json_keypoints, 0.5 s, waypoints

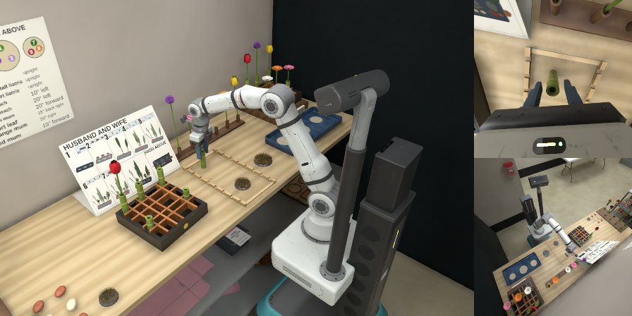R 624 94 77, 1 1 -100, 26 -96 0, 44. Base. Camera -425 988 1034, 56 -59 -58, -74 -67 -2
{"arm": {"points": [623.5, 93.6, 196.7, 615.9, 125.3, 76.8, 632.8, 63.5, 76.5]}, "base": [0.0, 0.0, 0.000]}

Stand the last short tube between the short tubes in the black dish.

{"arm": {"points": [623.6, 92.8, 197.2, 621.7, 103.4, 77.2, 627.0, 83.9, 77.1]}, "base": [0.1, 0.0, 0.000]}
